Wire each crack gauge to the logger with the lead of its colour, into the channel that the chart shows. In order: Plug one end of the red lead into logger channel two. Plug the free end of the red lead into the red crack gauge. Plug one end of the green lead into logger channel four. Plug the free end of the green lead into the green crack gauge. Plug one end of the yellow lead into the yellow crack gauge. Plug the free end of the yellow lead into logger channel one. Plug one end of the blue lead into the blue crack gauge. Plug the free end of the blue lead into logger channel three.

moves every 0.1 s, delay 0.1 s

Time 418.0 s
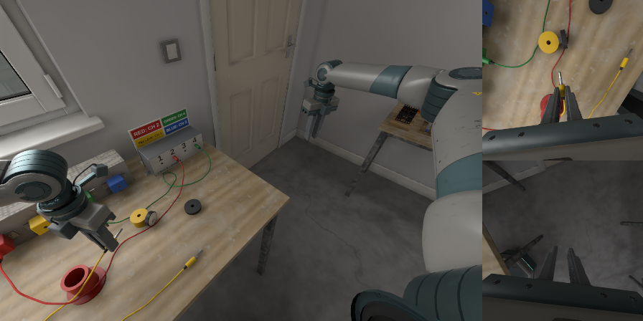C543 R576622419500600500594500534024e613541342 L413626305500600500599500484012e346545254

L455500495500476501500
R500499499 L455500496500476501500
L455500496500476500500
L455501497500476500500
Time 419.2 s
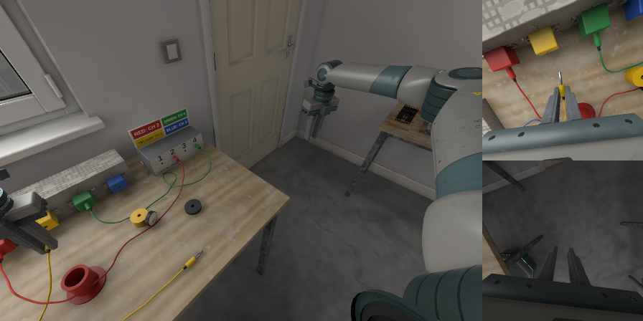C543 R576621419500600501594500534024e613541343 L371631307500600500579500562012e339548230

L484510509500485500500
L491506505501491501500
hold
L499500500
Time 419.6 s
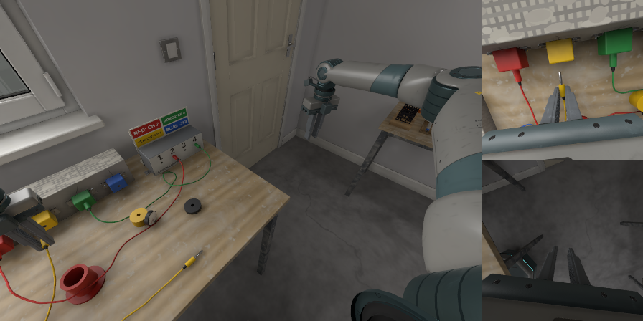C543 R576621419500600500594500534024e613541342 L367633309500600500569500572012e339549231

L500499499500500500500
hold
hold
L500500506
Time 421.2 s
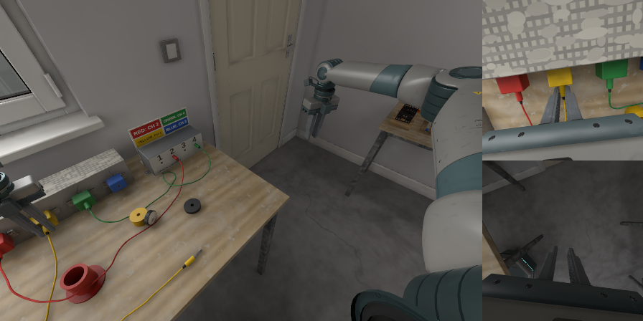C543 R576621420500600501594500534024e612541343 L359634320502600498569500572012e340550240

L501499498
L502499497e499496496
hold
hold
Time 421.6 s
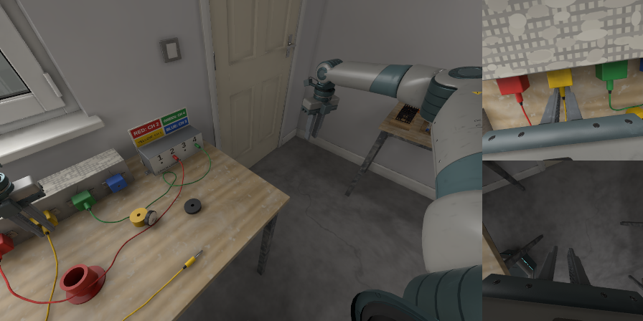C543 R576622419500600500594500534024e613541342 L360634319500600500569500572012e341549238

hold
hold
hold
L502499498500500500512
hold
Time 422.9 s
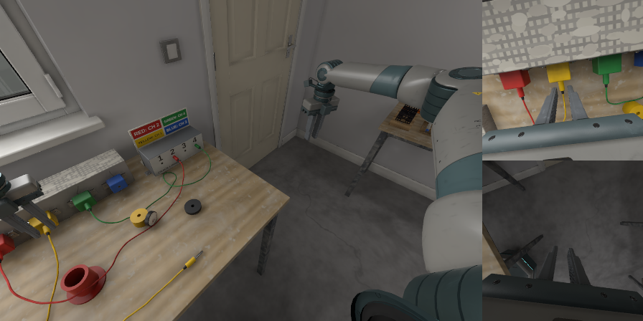C543 R576622419500600500594500534024e613541342 L364629317500600500573500568024e340547236

L554489487500524500500
L560492488500525500500e505496518
L562495490500525500500e507496524
L563497491500524499500e510495530
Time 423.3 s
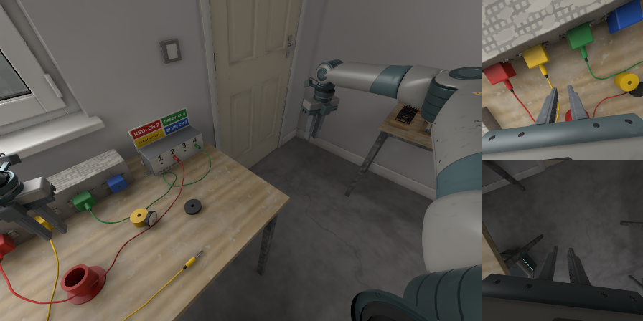C543 R576622419500600500594500534024e613541343 L381626314500600500588500547024e341546240

L563499492500524499500
L563499493500525499500
L563499494500525499500
L563499494499525499500
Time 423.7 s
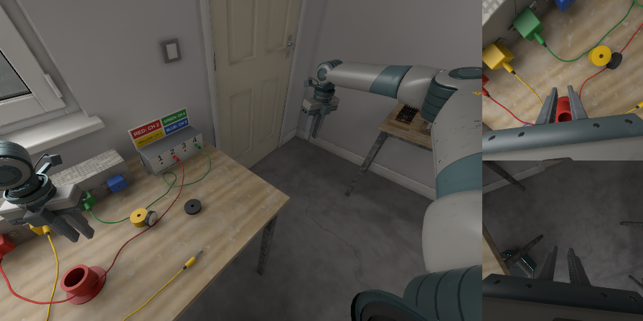C543 R576622419500600500594500534024e613541342 L401626311500600500598500520024e345545251

L563499493499524499500e522497546
L562499493500525500500
L562499493500525500500
L562499493500525499500
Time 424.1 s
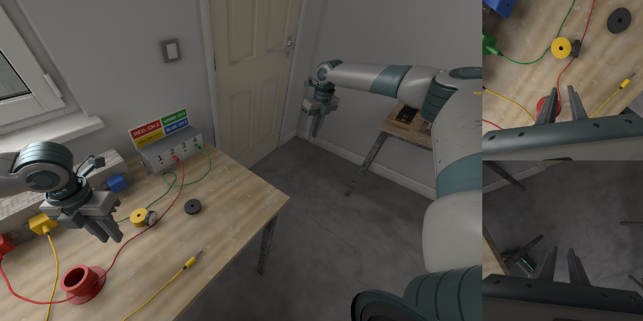C543 R576622419500600500594500534024e613541342 L422625309500600500600500492024e352544266

L563499493500524499500
L563499493500524499500
L563501493500525499500e543500550
L562503493500525499500
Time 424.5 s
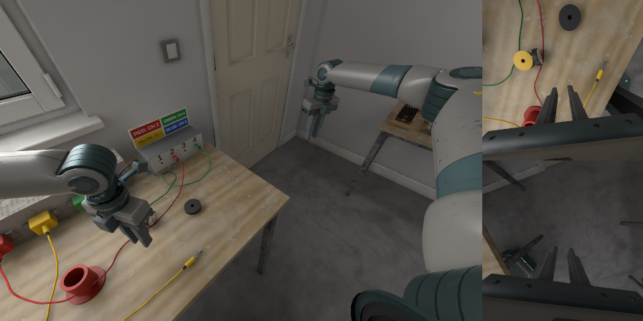C543 R576622419500600500594500534024e613541342 L442625308500600500594500465024e365544283

L559506493500525499500
L554509494500524499500
L544512495500522500500
L531515496500518500500
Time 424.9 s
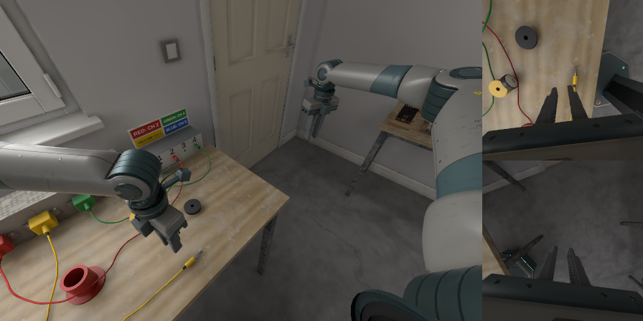C543 R576622419500600500594500534024e613541342 L461628306500600500580500440024e380546297

L517513497500512500500
L507508498501507499500
L502503499
hold
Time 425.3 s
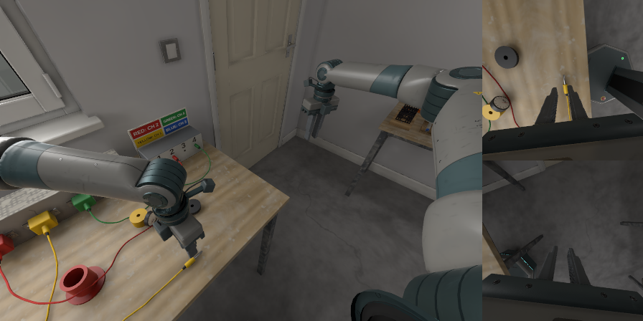C543 R576622419500600500594500534024e613541342 L467632305500600500571500429024e384548300

hold
hold
hold
L495516490
L492531483
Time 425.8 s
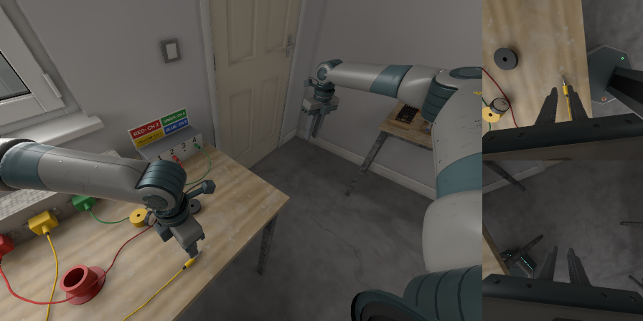C543 R576622419500600500594500534024e613541342 L468632305500600500571500429024e384549300

L492537483
L495531489
L498520495
L500511498
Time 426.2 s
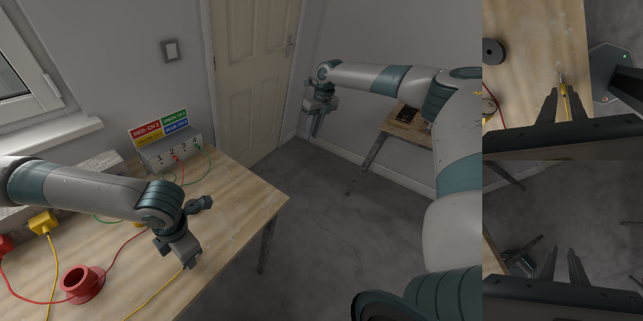C543 R576622419500600500594500534024e613541342 L466643301500600500570500429024e383558299

L500505499
hold
hold
L499499499500500500476
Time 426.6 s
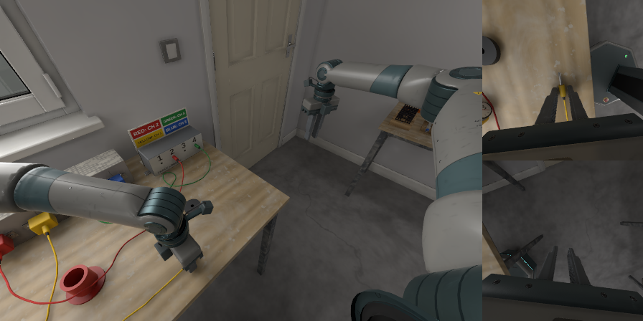C543 R576622419500600500594500534024e613541342 L466645301500600500571500429024e383559299

hold
hold
hold
hold
hold
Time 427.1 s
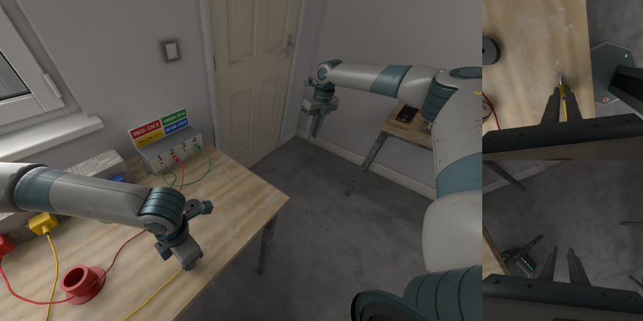C543 R576622419500600500594500534024e613541342 L465645301500600500571500429012e383559299

L499489500500496500500
L498478502500492500500e499481500
L496465509500485500500e495473498
L493459518500480500500
L489460528500476500500
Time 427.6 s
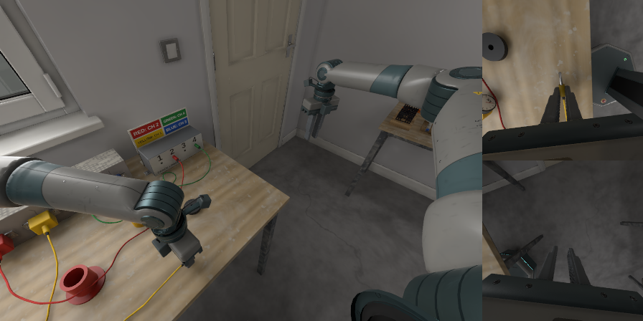C543 R576622419500600500594500534024e613541342 L465638303500600500577500437012e381552298

L486466536499475500500
L483475543500474500500
L482483548500474500500
L482490550501474500500
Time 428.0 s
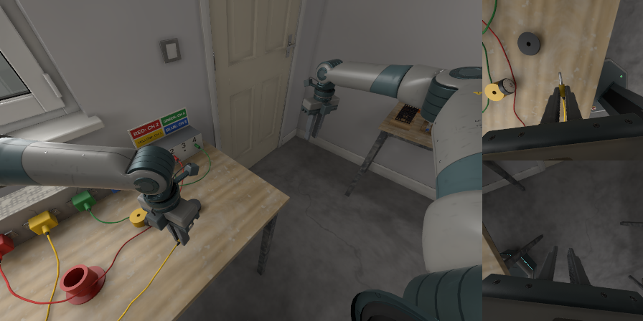C543 R576622419500600500594500534024e613541342 L460627315500600499592500461012e378546296

L482495551501475500500
L481498551501475500500e501499501
L480499551501475500500
L480499551501475501500
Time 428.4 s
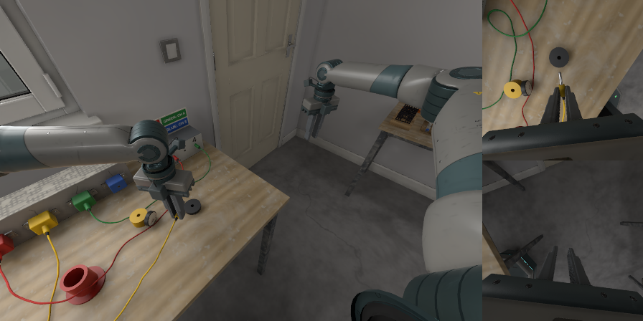C543 R576622419500600500594500534024e613541342 L455626332501600499599499489012e379545296

L481499550501474501500
L481500550501474500500
L480501550501474500500
L478503550501475500500e514506510
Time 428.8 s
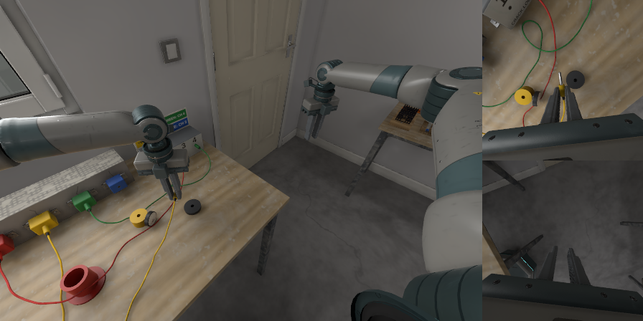C543 R576622419500600500594500534024e613541342 L448626349500600499598500519012e382547298

L478504549501475501500e518504512
L476507548501475501500e519507513
L475509546501474501500e520509513
L475512542501474500500
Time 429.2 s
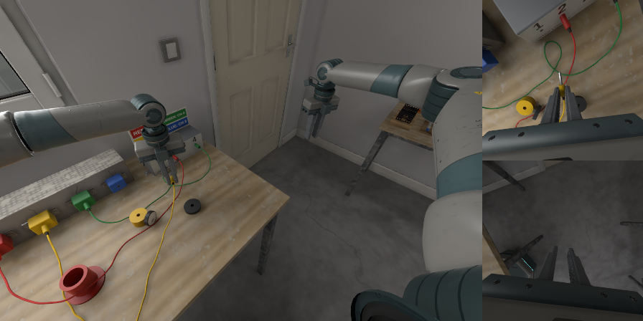C543 R576622419500600500594500534024e613540342 L441627365500600499589500546012e387548302

L476515536501475500500
L480514527501479500500
L484511518501484501500
L491507509
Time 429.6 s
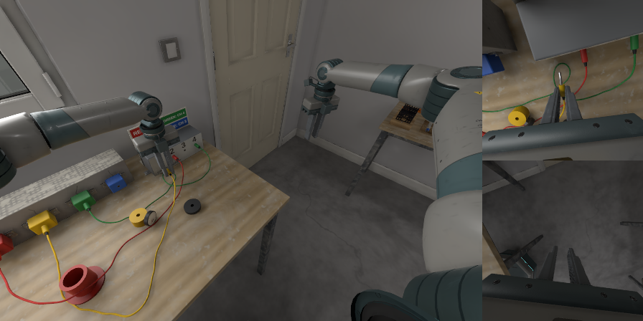C543 R576621419500600500594500534024e613541342 L434632377501600499573500568012e392552304

hold
hold
hold
L500500504
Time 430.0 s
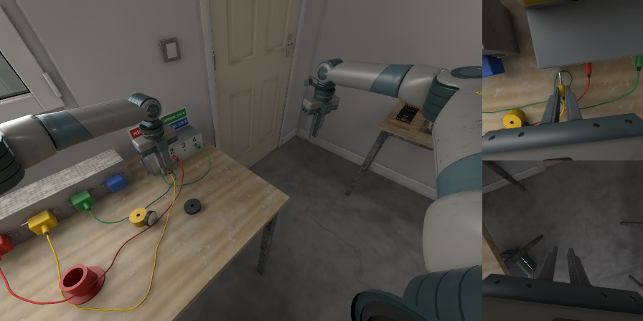C543 R576621419500600500594500534024e613541342 L432633379500600500569501572012e392552305

L501501509501500499500
L499501511
L496500510
L492499508
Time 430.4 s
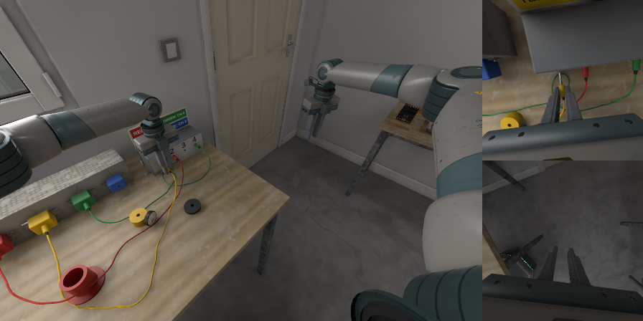C543 R576621419500600500594500534024e613541342 L432634382501600500569500572012e394553306

L490499508
L487499510
L484499514
L482500516
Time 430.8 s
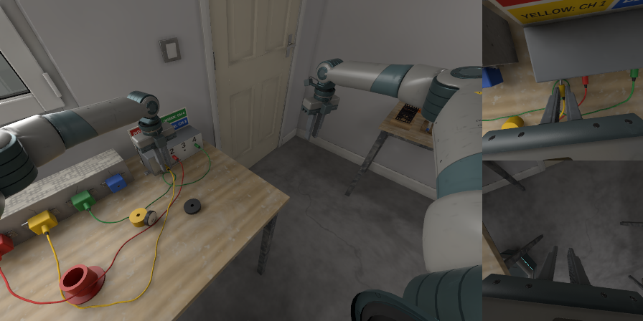C543 R576621419500600501594500534024e613541342 L429634386501600500569499572012e396554307

L482500516
L484500513
L490500507
L496500502e501497500
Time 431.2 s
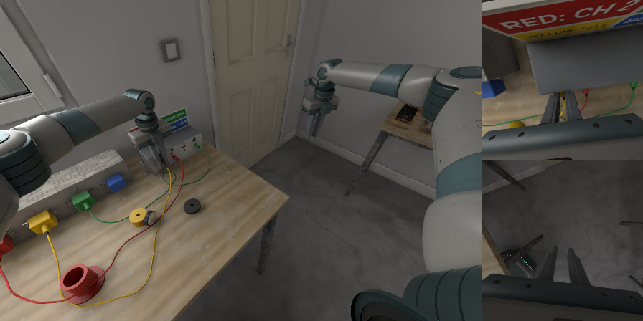C543 R576621419500600501594500534024e612541343 L425634389502600498569500572012e399556309

L500500498
L501500497
hold
hold
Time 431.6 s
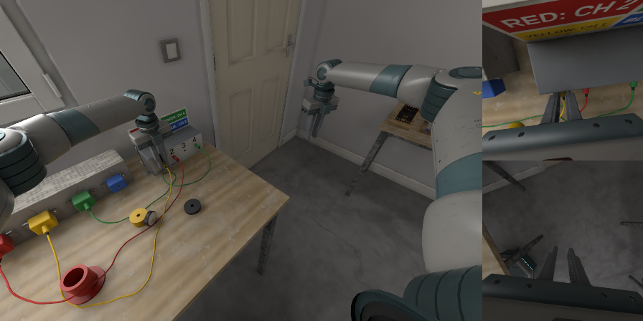C543 R576622419500600500594500534024e613541342 L426634388501600500569499572012e398554308

hold
R489498490500497500500 L500499497500499501512
R477498481500493500500 L501498497
R461498469500488500500 L501491497
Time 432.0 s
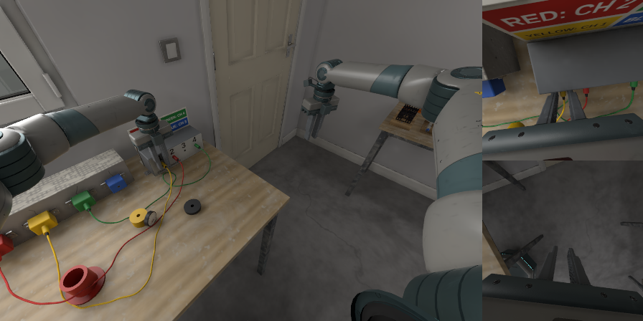C543 R573622417500600500593500536024e613541341 L426634388500600500569500572024e398554307

R452498462500483500500e499495500 L502482495500500500500
R445498457500480500500e496495502 L503473490
R443498455500479500500e491494505 L505468482
R442499454500479500500e488497507 L509465469
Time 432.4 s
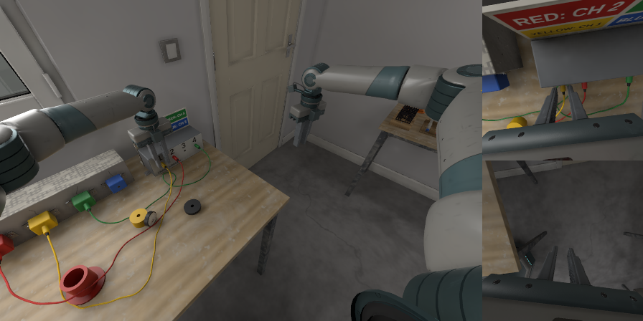C543 R557622404500600501584499555024e614539341 L427628386500600500569500572024e395550306

R442499455499479500500e484497509 L514464457
R446498457499478501500e482496510 L517466446
R451498461499479501500 L518471440
R461498469500482501500 L520479436
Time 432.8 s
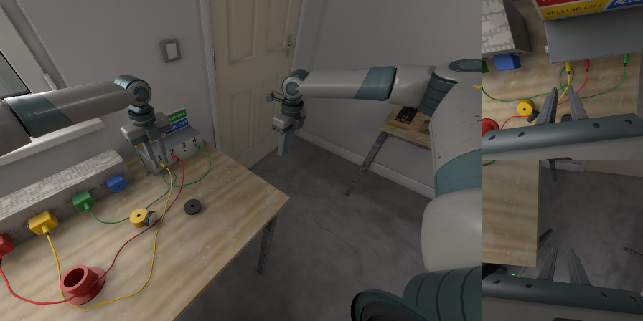C543 R539622391500600501568500573024e609538344 L432617371500600501569500572024e385542300

R471499477500487500500 L520484436
R483499486500492500500 L520490438e478491482
L518492443e482490484
L514495454
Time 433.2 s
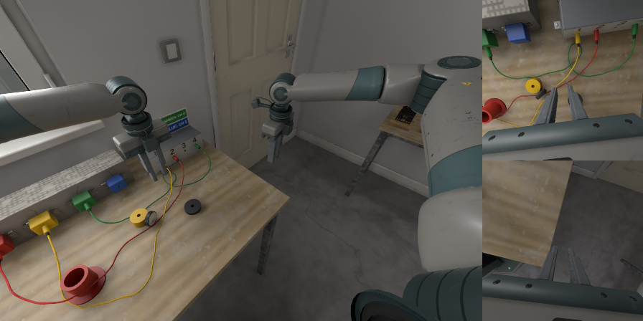C543 R532622385500600501559499581024e606537346 L439613351500600501569499572024e376538293

L511496465
L506498479
hold
hold
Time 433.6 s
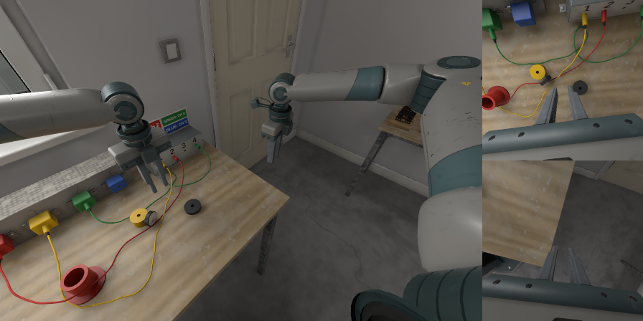C543 R532622385500600500559500581024e606537346 L441612343500600500569500572024e374537291

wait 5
R500499499
hold
hold
B500502502
B499506510
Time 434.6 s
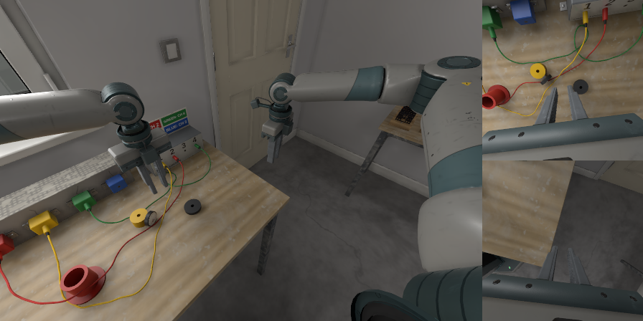C543 R532622385500600500559500581024e606537346 L441612342500600500569500572024e374537291

B499514522
B498521535
B497529547
B495535557
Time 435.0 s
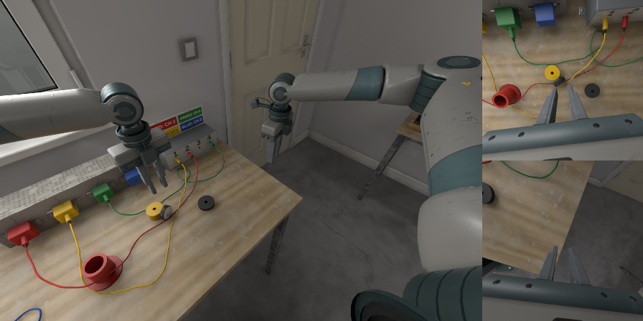C543 R531622385499600500559500581024e605537345 L441612342500600500569500572024e373537290

B494540565
B493543571
R500499498500500500500 L501498498 B493546577
B493548581
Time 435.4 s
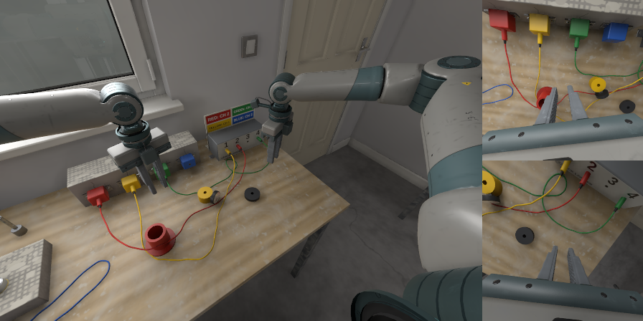C543 R532622385500600500559500581024e606537345 L441612342500600500569500572024e374537290

B493549582
B492549581
B492548579
R501498498 B493545575
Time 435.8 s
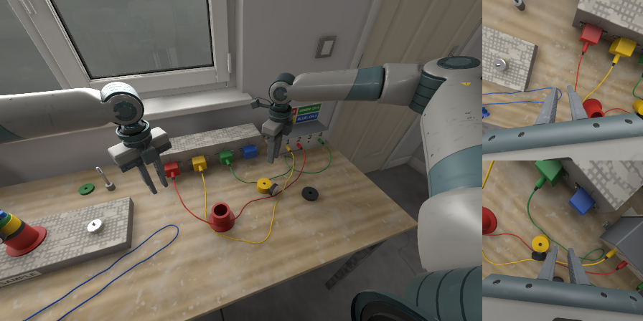C543 R532622385500600500559500581024e607537345 L442612342500600500569500572024e374537290

B494541568
B495535559
B496530550
B498523539
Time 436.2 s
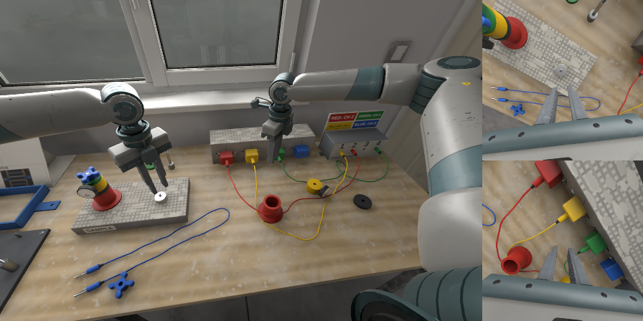C543 R532622385500600500559500581024e607537346 L442612342501600500569500572024e375537291

B499516527
B499509515
hold
hold
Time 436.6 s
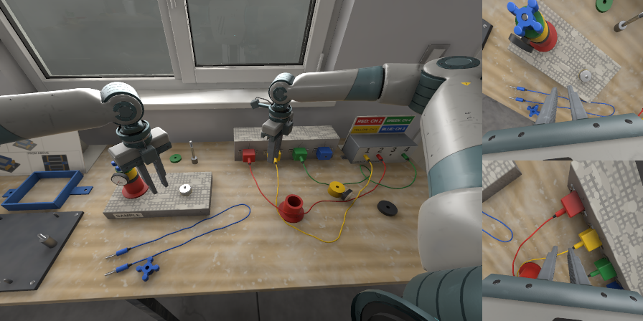C543 R532622385500600500559500581024e607537346 L442612342501600500569500572024e375537291

hold
hold
hold
hold
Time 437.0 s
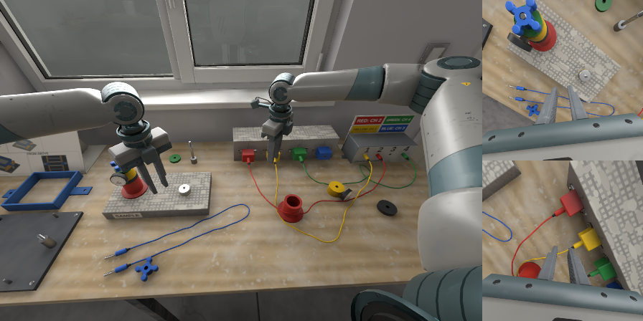C543 R532622385500600500559500581024e606537346 L442612342500600500569500572024e374537291

hold
hold
R489499491500498500500 L490490495
R477500482500495500500 L478481490
R462500470500492500500 L461472484
